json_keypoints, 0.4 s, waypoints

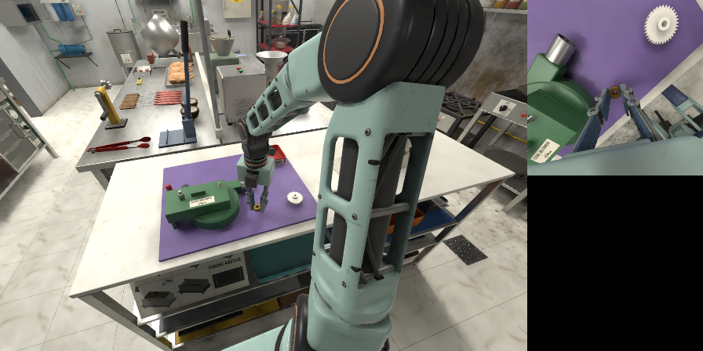R 437 -15 59, 0 0 -100, -56 -83 0, 23. Base. Camera 0 108 589, 71 -24 -66, -31 -95 0
{"arm": {"points": [436.7, -14.4, 178.6, 448.8, 3.2, 58.5, 424.4, -32.8, 58.7]}, "base": [0.0, 0.0, 0.000]}

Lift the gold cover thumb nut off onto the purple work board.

{"arm": {"points": [435.8, -14.7, 174.6, 442.4, -6.5, 54.6, 430.8, -23.1, 54.6]}, "base": [-0.2, 0.2, 0.000]}
